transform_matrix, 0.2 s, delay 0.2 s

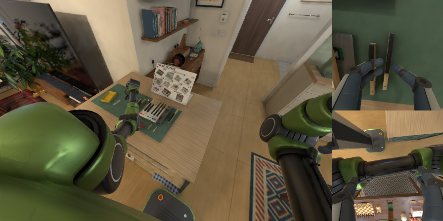R 270 -206 1447, 0 0 -100, 100 0 0, 126, tips 0 -75 146, 12 74 147, -12 74 147. L 589 669 948, 0 -1 -100, -2 100 -1, 19, tips 0 19 145, 12 -18 146, -12 -18 146. Base. Head 30 48. Camera 104 41 1663, 58 33 -75, 50 -87 0
right matrix: 0.000 1.000 -0.002 0.270 1.000 0.000 -0.001 -0.206 -0.001 -0.002 -1.000 1.447; gripper: 0.126; thumb: 0.000 -0.075 0.146; index: 0.012 0.074 0.147; middle: -0.012 0.074 0.147
left matrix: -1.000 -0.016 0.001 0.589 -0.016 1.000 -0.012 0.669 -0.001 -0.012 -1.000 0.948; gripper: 0.019; thumb: 0.000 0.019 0.145; index: 0.012 -0.018 0.146; middle: -0.012 -0.018 0.146
base: 0.000 0.000 0.000
head: 0.523 0.838

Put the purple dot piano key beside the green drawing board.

right matrix: 0.000 1.000 -0.002 0.270 1.000 0.000 0.000 -0.206 0.000 -0.002 -1.000 1.447
left matrix: -1.000 -0.016 0.004 0.596 -0.016 1.000 0.004 0.619 -0.004 0.004 -1.000 0.991; index: 0.012 -0.018 0.147
